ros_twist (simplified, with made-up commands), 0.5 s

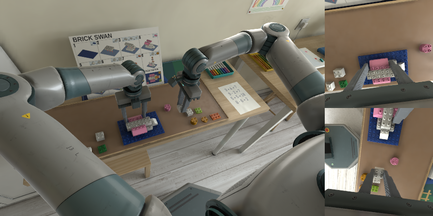R 512 -96 90, 0 0 -100, 99 -14 0, 30. L 574 115 62, 0 0 -100, -14 -99 0, 73. Camera 167 268 713, 49 -36 -80, -50 -86 8

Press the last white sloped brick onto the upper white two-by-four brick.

right_twist: {linear: {x: 0.027, y: 0.178, z: 0.002}, angular: {x: 0.00, y: 0.00, z: 0.00}}
right_gripper: {position: 0.019}
left_twist: {linear: {x: -0.040, y: 0.211, z: 0.048}, angular: {x: -0.01, y: 0.00, z: 1.33}}
left_gripper: {position: 0.072}
